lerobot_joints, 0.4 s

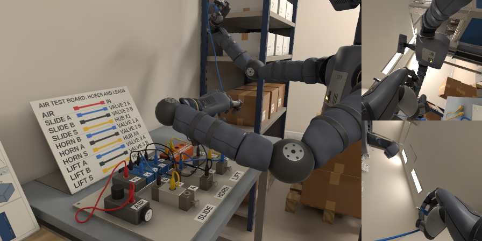R joints 83 35 -5 52 145 -97 -88, 528 -298 1420, 28 96 -3, -69 23 68, 0, tips 18 36 105, 19 56 107, 7 45 63, -10 43 56, -22 41 51. L joints 56 30 -39 71 146 -115 -107, 452 129 1054, -35 -78 -52, 76 9 -64, 13, tips 18 -27 106, 17 -66 108, 6 -44 75, -10 -40 66, -21 -39 59. Torso joints 676. Base. Camera 448 938 1251, 18 -95 -25, -98 -19 0
{"right_j1.pos": 82.7, "right_j2.pos": 34.5, "right_j3.pos": -5.2, "right_j4.pos": 51.7, "right_j5.pos": 144.8, "right_j6.pos": -96.5, "right_j7.pos": -87.5, "right_grip.pos": 0, "right_thumb_x.pos": 17.9, "right_thumb_y.pos": 35.5, "right_thumb_z.pos": 105.3, "right_index_x.pos": 18.7, "right_index_y.pos": 55.6, "right_index_z.pos": 107.2, "right_middle_x.pos": 6.8, "right_middle_y.pos": 45.3, "right_middle_z.pos": 62.8, "right_ring_x.pos": -9.9, "right_ring_y.pos": 43.3, "right_ring_z.pos": 55.6, "right_little_x.pos": -21.5, "right_little_y.pos": 41.3, "right_little_z.pos": 51.1, "left_j1.pos": 55.6, "left_j2.pos": 29.7, "left_j3.pos": -39.1, "left_j4.pos": 70.7, "left_j5.pos": 146.0, "left_j6.pos": -115.2, "left_j7.pos": -107.3, "left_grip.pos": 14, "left_thumb_x.pos": 17.6, "left_thumb_y.pos": -26.9, "left_thumb_z.pos": 106.3, "left_index_x.pos": 17.5, "left_index_y.pos": -66.4, "left_index_z.pos": 108.1, "left_middle_x.pos": 5.9, "left_middle_y.pos": -43.6, "left_middle_z.pos": 74.6, "left_ring_x.pos": -9.9, "left_ring_y.pos": -40.2, "left_ring_z.pos": 66.0, "left_little_x.pos": -21.0, "left_little_y.pos": -39.1, "left_little_z.pos": 59.4, "t1.pos": 675.9, "forward.pos": 0.0, "left.pos": 0.0, "turn_left.pos": 0.0}

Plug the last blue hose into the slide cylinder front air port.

{"right_j1.pos": 82.7, "right_j2.pos": 34.5, "right_j3.pos": -5.2, "right_j4.pos": 51.8, "right_j5.pos": 144.8, "right_j6.pos": -96.5, "right_j7.pos": -87.5, "right_grip.pos": 0, "right_thumb_x.pos": 20.7, "right_thumb_y.pos": 53.9, "right_thumb_z.pos": 96.0, "right_index_x.pos": 23.7, "right_index_y.pos": 36.7, "right_index_z.pos": 91.4, "right_middle_x.pos": 6.8, "right_middle_y.pos": 45.4, "right_middle_z.pos": 62.7, "right_ring_x.pos": -10.1, "right_ring_y.pos": 43.6, "right_ring_z.pos": 55.3, "right_little_x.pos": -21.1, "right_little_y.pos": 41.3, "right_little_z.pos": 51.2, "left_j1.pos": 55.6, "left_j2.pos": 29.7, "left_j3.pos": -39.1, "left_j4.pos": 70.7, "left_j5.pos": 146.0, "left_j6.pos": -115.2, "left_j7.pos": -107.3, "left_grip.pos": 14, "left_thumb_x.pos": 17.5, "left_thumb_y.pos": -26.8, "left_thumb_z.pos": 106.3, "left_index_x.pos": 16.8, "left_index_y.pos": -65.9, "left_index_z.pos": 108.2, "left_middle_x.pos": 5.8, "left_middle_y.pos": -43.7, "left_middle_z.pos": 74.7, "left_ring_x.pos": -9.9, "left_ring_y.pos": -40.2, "left_ring_z.pos": 66.0, "left_little_x.pos": -21.6, "left_little_y.pos": -38.8, "left_little_z.pos": 59.6, "t1.pos": 676.0, "forward.pos": 0.0, "left.pos": 0.0, "turn_left.pos": 0.0}
